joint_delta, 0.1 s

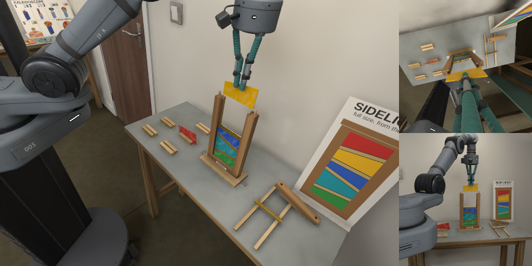R joints -33 2 40 42 -42 121 -105, 572 306 351, 0 0 -100, 100 6 0, 8. Torso joints 786. Base. Camera 627 -220 591, -23 74 -63, 94 34 7

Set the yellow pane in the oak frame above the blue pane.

R496506492523517473514499
